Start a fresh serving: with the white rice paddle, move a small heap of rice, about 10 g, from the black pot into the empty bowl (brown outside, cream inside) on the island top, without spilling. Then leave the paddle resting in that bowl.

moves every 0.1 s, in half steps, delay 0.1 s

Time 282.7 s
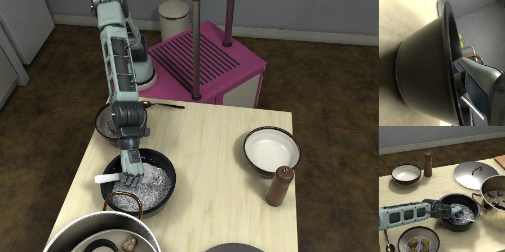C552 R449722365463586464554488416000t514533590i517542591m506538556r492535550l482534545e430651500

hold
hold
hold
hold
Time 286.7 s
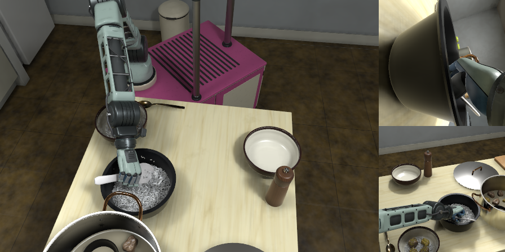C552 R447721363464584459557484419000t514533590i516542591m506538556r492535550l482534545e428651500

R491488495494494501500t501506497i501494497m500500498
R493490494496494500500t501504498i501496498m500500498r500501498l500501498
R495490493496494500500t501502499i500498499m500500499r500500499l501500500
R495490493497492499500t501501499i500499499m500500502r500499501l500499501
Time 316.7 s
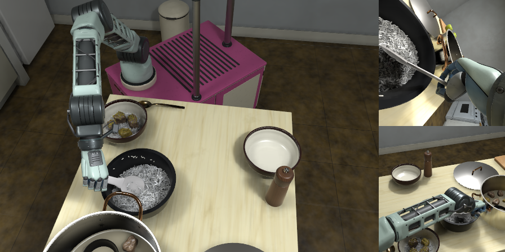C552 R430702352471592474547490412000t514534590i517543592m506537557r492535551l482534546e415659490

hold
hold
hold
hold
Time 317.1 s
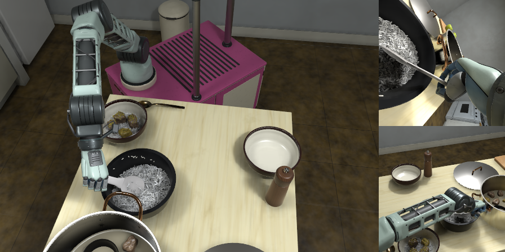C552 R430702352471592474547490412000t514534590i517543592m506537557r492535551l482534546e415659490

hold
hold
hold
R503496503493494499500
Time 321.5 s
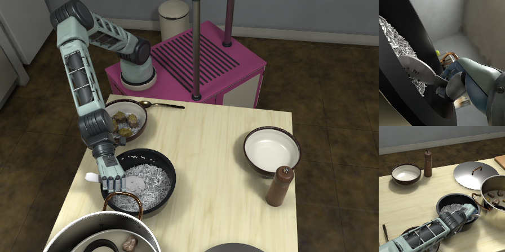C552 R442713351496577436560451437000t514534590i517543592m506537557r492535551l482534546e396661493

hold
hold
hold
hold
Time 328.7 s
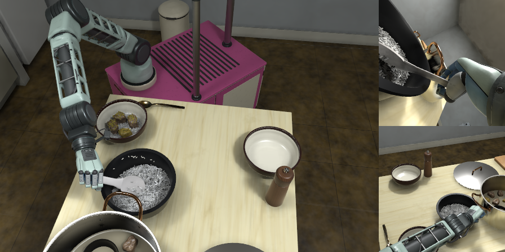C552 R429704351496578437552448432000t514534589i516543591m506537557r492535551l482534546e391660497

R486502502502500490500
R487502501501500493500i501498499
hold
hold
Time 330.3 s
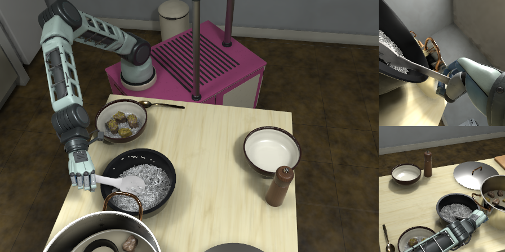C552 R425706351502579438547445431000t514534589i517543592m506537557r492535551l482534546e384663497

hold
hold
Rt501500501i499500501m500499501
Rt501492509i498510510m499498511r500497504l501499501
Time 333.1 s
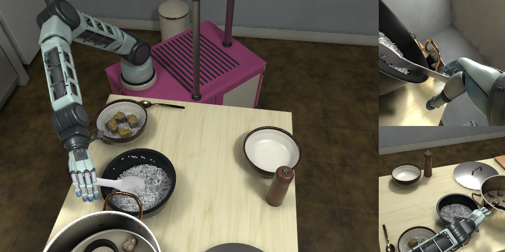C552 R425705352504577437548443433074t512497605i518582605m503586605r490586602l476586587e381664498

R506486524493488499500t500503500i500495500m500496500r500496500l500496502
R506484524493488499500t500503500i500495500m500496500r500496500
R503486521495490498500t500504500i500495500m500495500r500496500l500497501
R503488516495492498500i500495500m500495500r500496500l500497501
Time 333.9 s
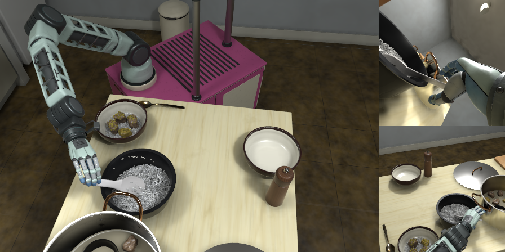C552 R427701359514573433554438444055t513505605i518571605m503576605r490576602l476577591e367671501

Rt500503500i500495500m500495500r500495500l500494500
Rt500503500i500495500m500495500r500495500l500496500
Rt500503500i500495500m500495500r500495500l500497500
Rt500503500i500495500m500495500r500495500l500496500
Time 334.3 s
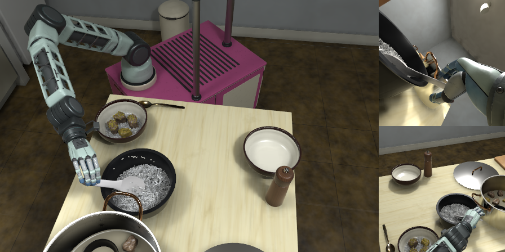C552 R427701359514573433554438444046t513509605i518565605m503570606r490570602l477567592e367671501

Rt500504500i500495500m500495500r500495500l500496500
Rt500504500i500495500m500495500r500495500l500496500
Rt500504500i500495500m500494500r500495500l500496500
Rt500505500i500495500m500494500r500495500l500496500
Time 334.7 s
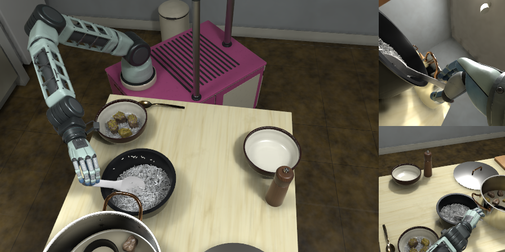C552 R427701359514573433554438444036t513513605i518559605m503564606r490564602l477563592e367671501

Rt500505500i500495500m500494500r500495500l500496500
Rt500506500i500495500m500494500r500495500l500495500
Rt500506500i500495500m500494500r500495500l500495500
Rt500506500i500495500m500494500r500495500l500495500
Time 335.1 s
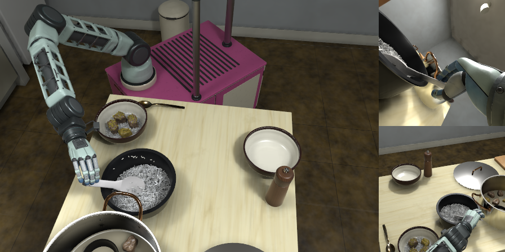C552 R427701359514573433554438444024t513518605i518553605m503556606r490558602l477558592e367671501

Rt500506500m500494500r500495500l500494500
Rt500506500i500500499m500494500r500495500l500494500
Rt500506500i500501500m500494500r500495500l500494500
Rt500506500m500499500r500495500l500494500
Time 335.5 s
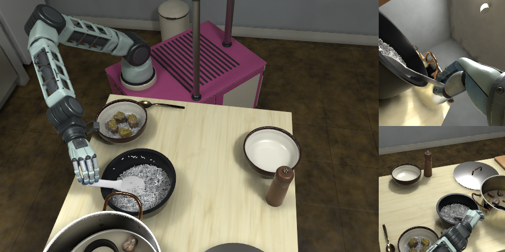C552 R427701359514573433554438444012t513525605i518549605m503550606r490552602l476551592e367671501

Rt500506499m500500499r500495500l500495500
Rt500506500r500494500
Rt500506500r500494500
Rr500500499
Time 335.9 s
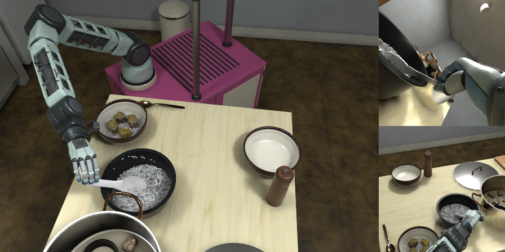C552 R427701359514573433554438444005t513532605i518551606m503549605r490547603l476545592e367671501

Rt501508497i500495498m500497499r500497499l501501500
Rt502521489i499487495m501494497r500495498
Rt504532479i499481491m501490495r501494497
Rt505534477i499481491m501490495r501493497
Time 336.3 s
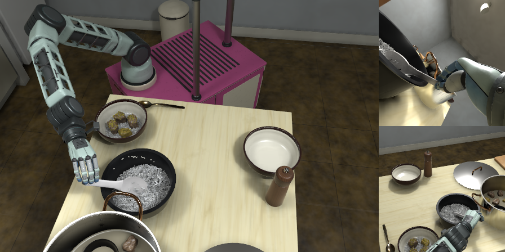C552 R427701359514573433554438444001t513535604i518548605m503548605r489546603l477545592e367671501

Rt505532479m500490495r501493497l500499500
Rt504531480i500480491m500489495r501494497
Rt503530480i500479490
Rm501490495
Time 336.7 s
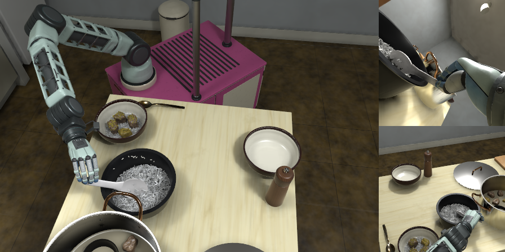C552 R427701359514573433554438444000t514537603i517549605m503547605r489544602l477545592e367671501

hold
hold
hold
hold
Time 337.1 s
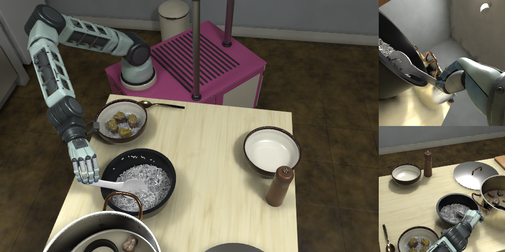C552 R427701359514573433554438444000t514537603i517549605m503547605r490544602l477544592e367671501

hold
hold
Rt502530481r500496498
hold
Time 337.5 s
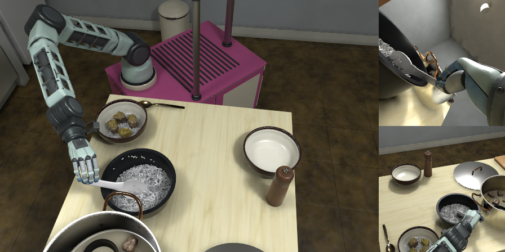C552 R427701359514573433554438444000t514537603i517549605m503546605r490543602l477544592e367671501

hold
hold
hold
hold
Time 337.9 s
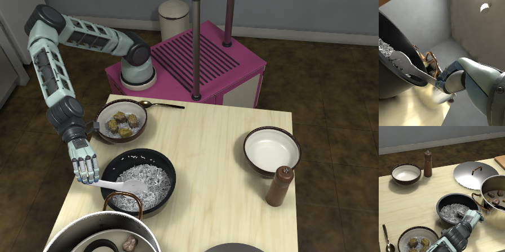C552 R427701359514573433554438444000t514537603i517549605m503547605r489544602l477544592e367671501

hold
Rt501529481m501490494
hold
hold
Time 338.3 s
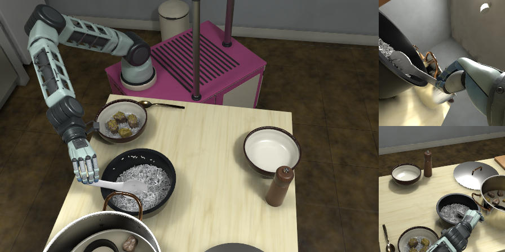C552 R427701359514573433554438444000t514537603i517549605m503546605r489544602l477544592e367671501

hold
hold
hold
hold
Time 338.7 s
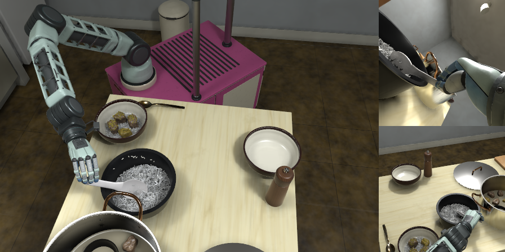C552 R427701359514573433554438444000t514537603i517549605m503546604r489543602l477544592e367671501

hold
hold
Rt500529482
hold
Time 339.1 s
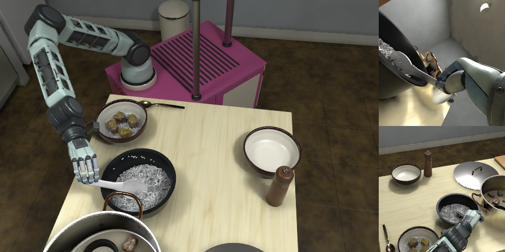C552 R427701359514573433554438444000t514537603i517549605m503546604r489543602l477544592e367671501

hold
hold
hold
hold
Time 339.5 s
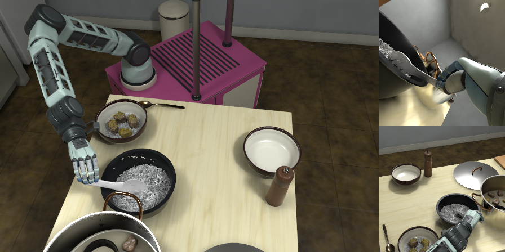C552 R427701359514573433554438444000t513537603i517549605m503546604r489544602l477544592e367671501

hold
hold
hold
hold
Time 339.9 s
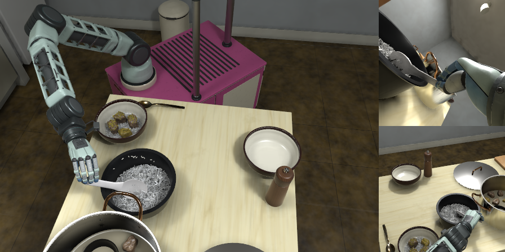C552 R427701359514573433554438444000t513537603i517549605m503546604r489544602l477544592e367671501

hold
hold
Rt500528483i499478489m501489494r501495498
hold
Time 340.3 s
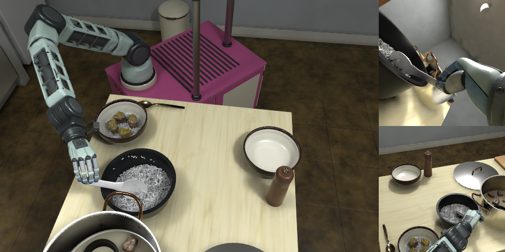C552 R427701359514573433554438444000t513537603i517549605m503546604r489544602l477544592e367671501

hold
hold
hold
hold
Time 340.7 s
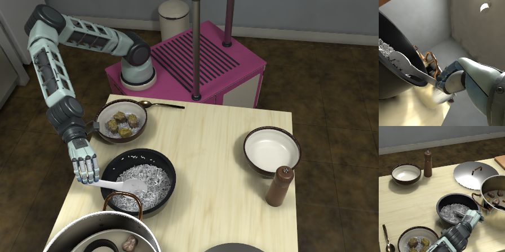C552 R427701359514573433554438444000t513536603i518548605m503546604r489543602l477544592e367671501

hold
hold
hold
hold
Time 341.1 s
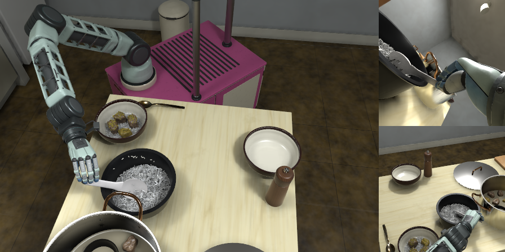C552 R427701359514573433554438444000t513536603i518548605m503546604r489543602l477544592e367671501

hold
hold
hold
hold
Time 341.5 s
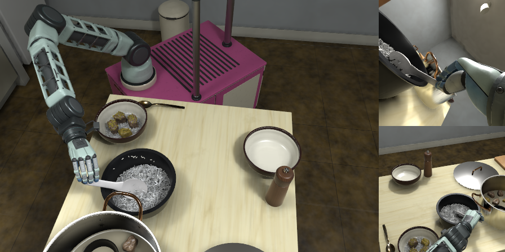C552 R427701359514573433554438444000t513536603i518548605m503546604r489543602l477544592e367671501

hold
Rt499529483
hold
hold
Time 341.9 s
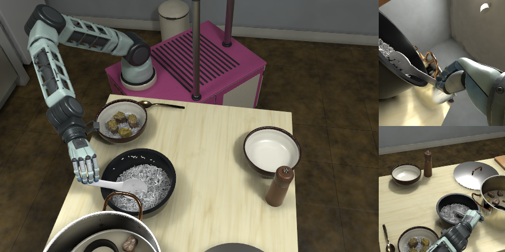C552 R427701359514573433554438444000t513536603i518548605m503546604r489543602l477544592e367671501

R501498502
hold
hold
hold
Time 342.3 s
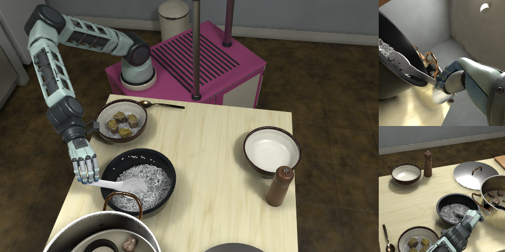C552 R427701359514573433554438444000t513535604i518547605m503546604r489544602l477544592e367671501

hold
hold
hold
hold
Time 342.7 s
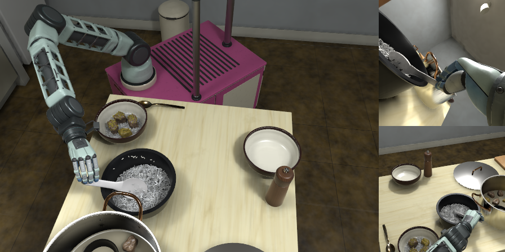C552 R427701359514573433554438444000t513535604i518547605m503546604r489544602l477544592e367671501

hold
hold
hold
hold
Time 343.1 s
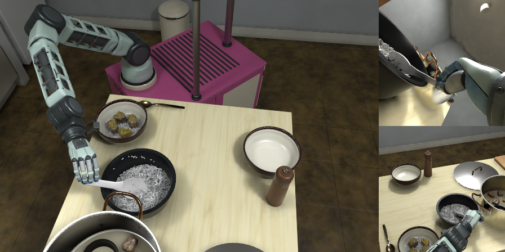C552 R427701359514573433554438444000t513535604i518547605m503546604r489544602l477544592e367671501

hold
hold
hold
hold
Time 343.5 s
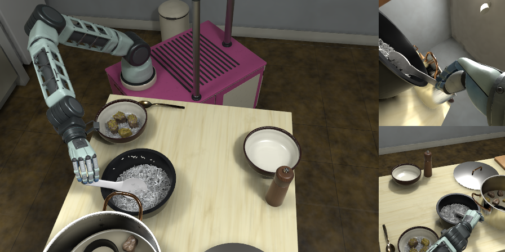C552 R427701359514573433554438444000t513535604i518547605m503546604r489544602l477544592e367671501

hold
hold
hold
hold
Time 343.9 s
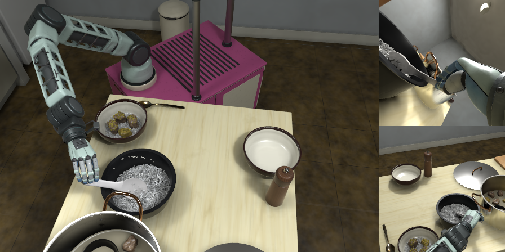C552 R427701359514573433554438444000t513535604i518547605m503546604r489544602l477544592e367671501

hold
hold
hold
hold
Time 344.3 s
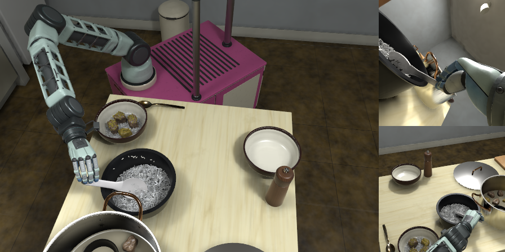C552 R427701359514573433554438444000t513535604i518547605m503546604r489544602l477544592e367671501

Rr501494497
hold
hold
hold
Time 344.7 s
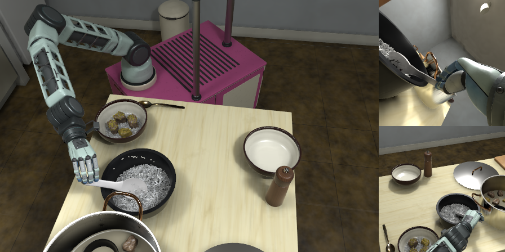C552 R427701359514573433554438444000t513535604i518547605m503546604r489543602l477544592e367671501

hold
hold
hold
hold
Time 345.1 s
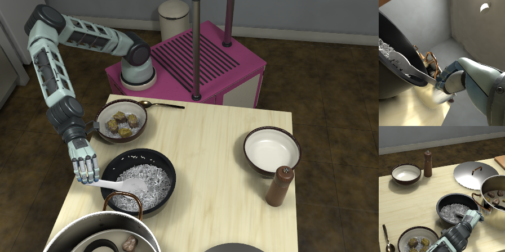C552 R427701359514573433554438444000t513535604i518547605m503546604r489543602l477544592e367671501

hold
Rt499522489i499486493m501493496r501496498
Rt499507497i500496498m500498499r500499500
Rt500499500i500501500m500501500r500501500l500501500
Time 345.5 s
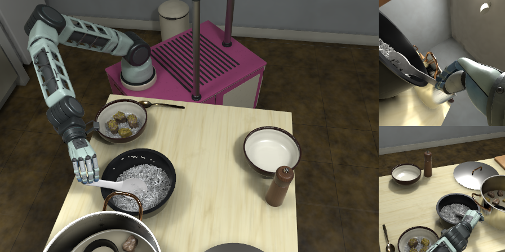C552 R427701359514573433554438444000t513535604i518547605m503546604r489543602l477544592e367671501

Rt500498500i500503500m500502500r500502500l500503500
Rt500498500i500504501m500504500r500504500l500504500
Rt500496500i500505500m500505500r500504500l500505500
Rt500492500i499506500m500507500r500510500l500508500
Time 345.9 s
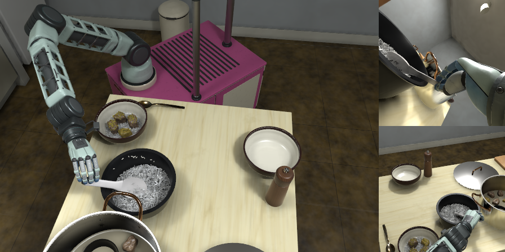C552 R427701359514573433554438444004t513532604i518549605m503548604r489546602l477546592e367671501

Ri499503500m500504501r500506499l501506500
Rm501502501r501506500l500506500
Rr501502500l500504500
hold
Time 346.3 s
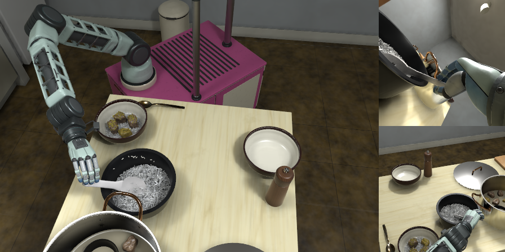C552 R427701359514573433554438444016t513525604i518554605m503554605r489554602l478554592e367671501

R500500500499500503500
R498502496499502503500
R499504494499504503500i500501500
R500504496497502503500m500501500
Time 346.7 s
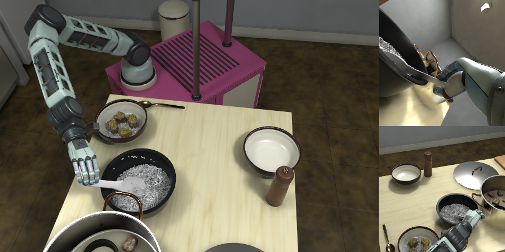C552 R426701358512572432555438444017t513524604i517554605m504554605r490555602l477557592e367671500

hold
hold
hold
hold
